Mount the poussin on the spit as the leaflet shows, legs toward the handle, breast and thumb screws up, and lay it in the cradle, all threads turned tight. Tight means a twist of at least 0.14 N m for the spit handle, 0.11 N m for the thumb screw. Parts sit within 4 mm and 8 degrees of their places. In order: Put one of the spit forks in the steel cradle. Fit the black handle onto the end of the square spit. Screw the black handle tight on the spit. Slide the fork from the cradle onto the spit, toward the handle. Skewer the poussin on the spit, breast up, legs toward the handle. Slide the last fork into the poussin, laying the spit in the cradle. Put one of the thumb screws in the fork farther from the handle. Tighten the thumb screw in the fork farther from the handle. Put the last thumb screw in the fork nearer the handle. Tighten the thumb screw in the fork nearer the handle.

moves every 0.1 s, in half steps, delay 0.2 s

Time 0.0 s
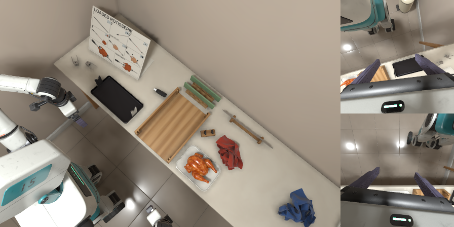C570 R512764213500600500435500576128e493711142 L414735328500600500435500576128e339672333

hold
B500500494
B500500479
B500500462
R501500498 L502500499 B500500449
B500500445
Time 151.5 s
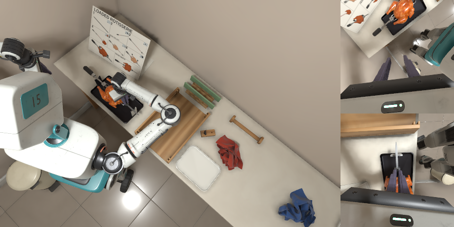C570 R461791367500600500418500443007e521717323 L377736372503600508537507407046e306698368

R502502501500606500500
R502502501500608500500e499486498
R502502501500610500500
R502502501500608500500
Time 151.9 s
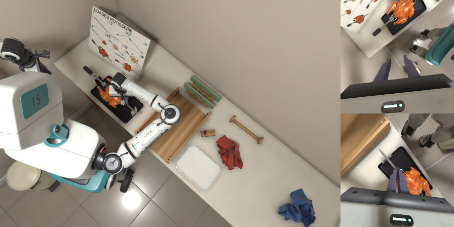C570 R461791367499600500400499507007e521715322 L377736372503600508537507407046e306698368

R501502502500608500500
R504502501498608499500e496486499
R504502501498608499500
R503502503501608498500
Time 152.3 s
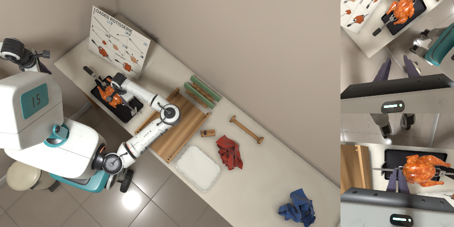C570 R460791367499600500437499578007e521713322 L377736372503600508537507407046e306697368

R504502501501608498500e494484500
R504502501501610498500
R502502501501610498500
R502502501500604500500
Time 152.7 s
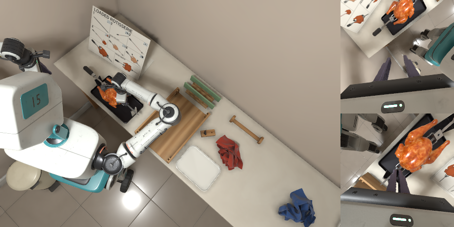C570 R460791367499600500514500599007e520710322 L377736372503600508537507407046e306697368

R502502501500586500500e494484498
R502502501500564500500
R502502501500536500500
hold
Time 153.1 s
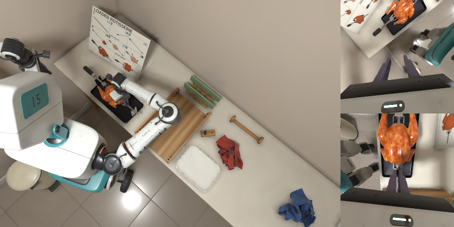C570 R461791367499600501578500562007e519707321 L377736372503600508537507407046e306697368

hold
R500502500500500500528
hold
hold
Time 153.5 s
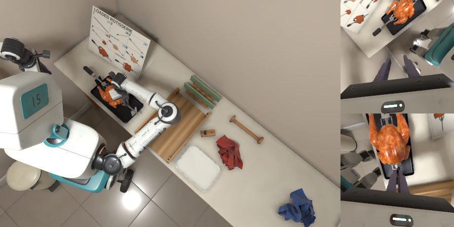C570 R461791367499600501587501549007e519706321 L377736372503600508537507407046e306698368

hold
hold
hold
R500500500500494500500
R500500500500472500500
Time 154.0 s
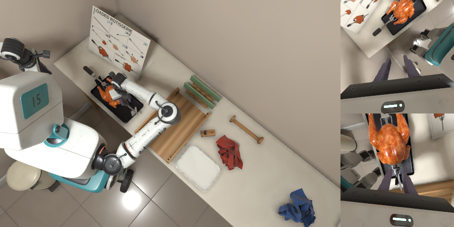C570 R461791367499600501587501549035e519706321 L377736372503600508537507407046e306698368

R500500500501446498500
R500500500501418498500
R500500500500394500500e504512501
R502500501500386500500
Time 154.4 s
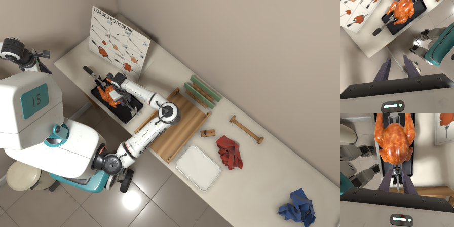C570 R461791367500600501575500566035e519707322 L378736372503600508537507407046e306697368

R502500501500384500500
R500500500500384500500e504512501
R500500500500384500500
R498500499500384500500
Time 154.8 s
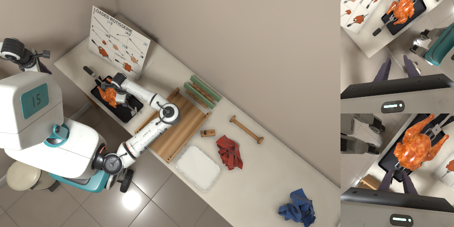C570 R461791367499600500501500600035e520710322 L377736372503600508537507407046e306697368

R500500500500384500500e501512502
R500500500502384501500
R500500500502384501500
R501500498501384498500e499508504
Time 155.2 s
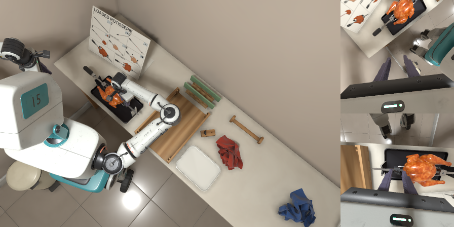C570 R461791367499600500423500564035e521713322 L378736372503600508537507407046e306698368

R500500500501388498500
R500500500500406500500
R500500500500430500465
R500500500500462500500e501494498
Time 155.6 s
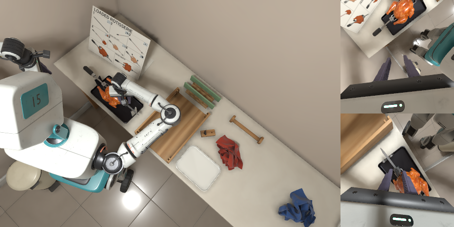C570 R461791367500600500402500482035e521716323 L377736372503600508537507407046e306697368

hold
hold
hold
hold
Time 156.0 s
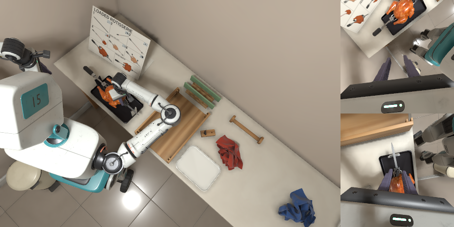C570 R461791367500600500413500451034e521716323 L377736372503600508537507407046e306698368

R499500502500504500500
R499500502500526500500
R500500500500556500500
R500500500500584500500
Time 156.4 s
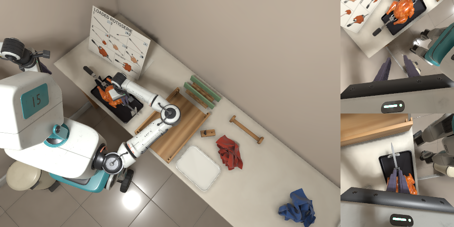C570 R461791367499600500412499452007e521716323 L377736372503600508537507407046e306698368

R500500500500604500500
R499500502500614500500e496488501
R499500502500616500500
R499500502500616500500
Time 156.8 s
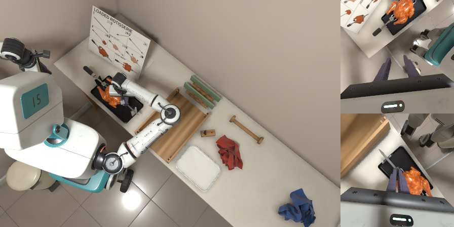C570 R461791367499600500400499510007e521715322 L378736372503600508537507407046e306698368

R499500502500616500500e496486499
R498500501499616502500
R498500501499616502500
R500500500500616500500e496484499
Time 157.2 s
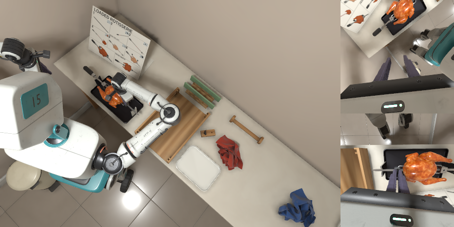C570 R461791367500600500444500583007e520712322 L378736372503600508537507407046e306698368

R500500500500616500500
R498500499500616500500
R498500501499612502500e494482498
R500500500499594502500
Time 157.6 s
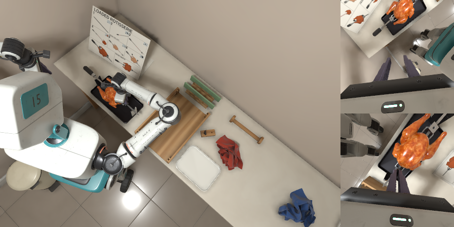C570 R460791367500600500529500596007e519709322 L377736372503600508537507407046e306697368

R500500500500570500500
R500500500500540500500
hold
hold
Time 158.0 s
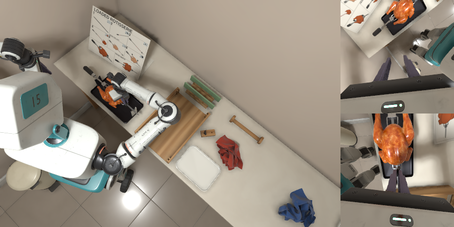C570 R460791367499600501584500554007e518706322 L377736372503600508537507407046e306697368

R500500500500500500528
hold
hold
hold
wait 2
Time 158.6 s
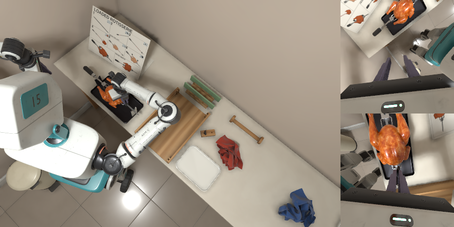C570 R460791367499600501587500548007e518706322 L377736372503600508537507407046e306697368

R500500500500494500500
R500500500500472500500
R500500500500446500500
R500500500500416500500
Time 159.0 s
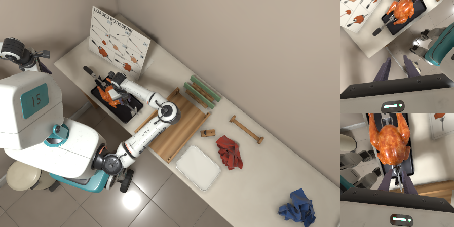C570 R460791367499600501587500550035e518706322 L377736372503600508537507407046e306697368

R500500500501396498500e501510502
R500500500501386498500
R500500500500384500500
R502500501500384500500e504512501
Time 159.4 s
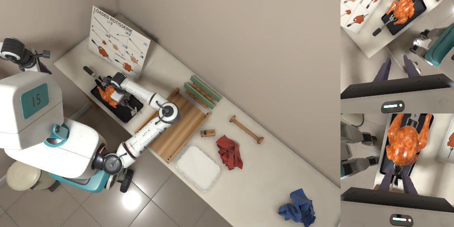C570 R460791367499600500544500590035e519709322 L378736372503600508537507407046e306698368

R502500501500384500500
R498500499500384500500
R500500500500384500500e502508501
R500500500500384500500
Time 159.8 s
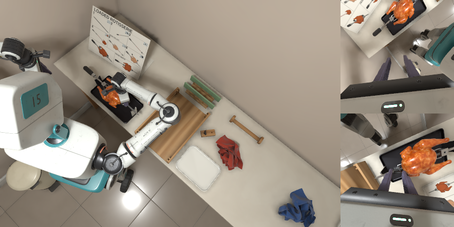C570 R460791367500600500458500591035e520712323 L378736372503600508537507407046e306697368

R500500500500384500500
R500500500502384501500
R500500500502388501500e502506499
R501500498501406498500
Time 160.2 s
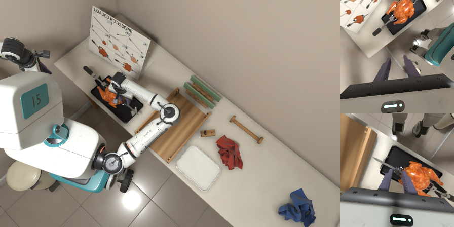C570 R460791367500600500403500525035e520714323 L377736372503600508537507407046e306698368

R500500500501430498465
R500500500500462500500
hold
R500500500
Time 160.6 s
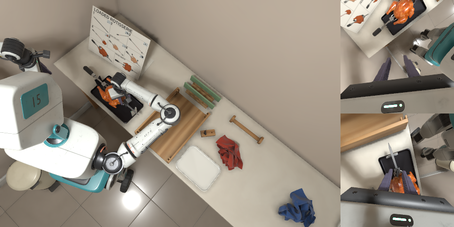C570 R460791367500600500410500456035e521716323 L377736372503600508537507407046e306698368

hold
R500502500500500500500
R500500500500504500500
R500500500500528500500
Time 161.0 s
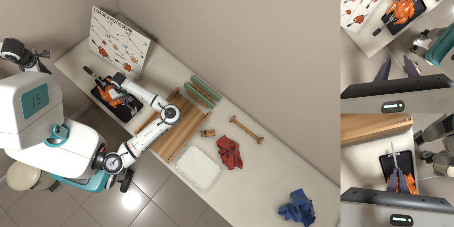C570 R460791367500600500413500451007e521716323 L377736372503600508537507407046e306698368

R500502500500556500500
R500502500500584500500e498490499
R500502500500604500500
R499502502499614502500
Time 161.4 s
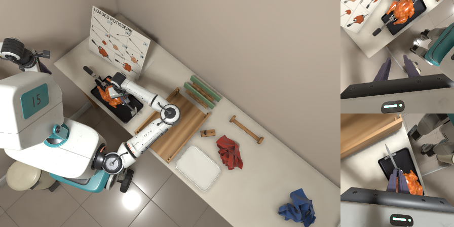C570 R460791367500600500402500479007e521716323 L377736372503600508537507407046e306698368

R501502502499616502500e499488498
R502502501500616500500
R502502501500616500500
R502502501500616500500e496488499
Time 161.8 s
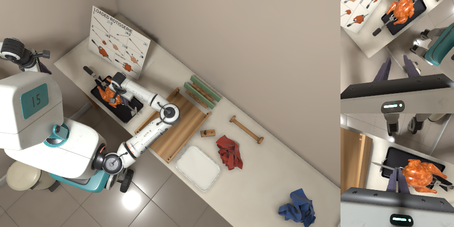C570 R460791367499600500420499561007e520713323 L377736372503600508537507407046e306697368

R502502501498616499500
R502502501498616499500
R504502501500616500500e497484497
R504502501500616500500
